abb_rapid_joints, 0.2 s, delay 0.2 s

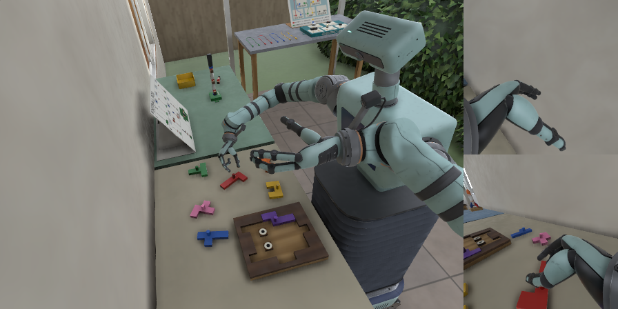R joints 25 66 -24 99 129 -53 13, 477 -243 76, -24 71 -66, 94 33 0, 20, tips 13 17 105, 13 61 106, 6 37 62. L joints 61 96 -6 134 -142 67 -35, 473 214 549, 63 -77 8, -77 -61 16, 81, tips 13 10 103, 18 -89 104, 3 -89 105. Torso joints 203. Base. Camera 607 590 848, -12 -76 -64, -97 23 -10
T_ROB_R: MoveAbsJ [24.6,66.4,-24.2,98.8,129.0,-52.5,13.3], vmax, fine, tool0;
T_ROB_R: g_MoveTo 19.5;
T_ROB_R: Set_thumb [12.9,16.9,104.7];
T_ROB_R: Set_index [12.5,61.2,105.6];
T_ROB_R: Set_middle [5.7,37.0,61.7];
T_ROB_L: MoveAbsJ [61.2,95.6,-6.0,134.0,-142.0,66.7,-35.4], vmax, fine, tool0;
T_ROB_L: g_MoveTo 80.6;
T_ROB_L: Set_thumb [12.7,10.3,103.3];
T_ROB_L: Set_index [17.8,-89.0,104.3];
T_ROB_L: Set_middle [3.4,-89.5,105.3];
Set_torso [202.7];
Set_base [0.0,0.0,0.0];

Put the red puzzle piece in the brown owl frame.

T_ROB_R: MoveAbsJ [21.4,66.6,-22.1,96.9,128.2,-49.3,12.1], vmax, fine, tool0;
T_ROB_R: Set_thumb [13.2,17.1,104.7];
T_ROB_R: Set_index [12.4,61.2,105.6];
T_ROB_R: Set_middle [5.7,36.3,61.0];
T_ROB_L: MoveAbsJ [61.2,95.6,-6.1,134.0,-142.1,66.7,-35.4], vmax, fine, tool0;
